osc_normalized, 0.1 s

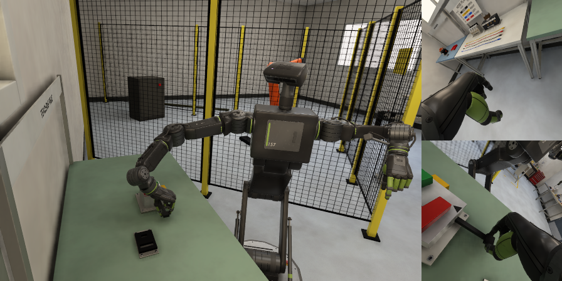R 393 -474 40, 0 1 -100, -56 83 1, 9, tips 13 30 124, 15 64 125, 7 45 63, -10 43 56, -22 41 51. L 357 350 233, -1 0 -100, -96 27 1, 36, tips 15 -12 124, 15 -82 126, 7 -43 74, -10 -40 66, -22 -39 60. Base. Camera 1249 -199 680, -94 -11 -33, -14 99 5

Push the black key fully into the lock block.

[-0.041, -0.027, -0.004, 0.000, 0.000, 0.000, 1.00, 0.000, 0.000, 0.000, 0.000, 0.000, 0.000, 0.000, 0.000, 0.000, 0.000, 0.000, 0.000, 0.000, 0.000, 0.000, 0.000, 0.000, 0.000, 0.000, 0.000, 0.000, 0.25, 0.000, 0.000, 0.000, 0.000, 0.000, 0.000, 0.000, 0.000, 0.000, 0.000, 0.000, 0.000, 0.000, 0.000, 0.000, 0.000, 0.000, 0.000]
